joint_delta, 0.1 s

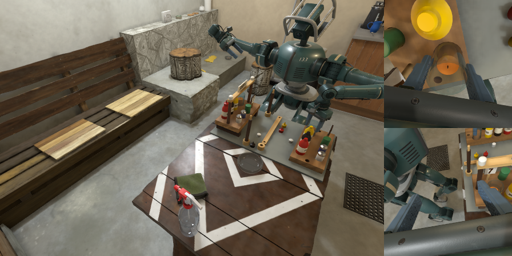R joints 131 76 -105 101 -20 96 -66, 325 -257 340, -25 79 -57, 95 30 0, 92. L joints 110 71 -109 125 -85 87 -147, 361 292 90, 0 1 -100, -33 -94 -1, 55. Torso joints 242. Base. Camera 1406 485 784, -52 -58 -63, -73 68 -3

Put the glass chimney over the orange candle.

L499500499500499499500520 B500500500
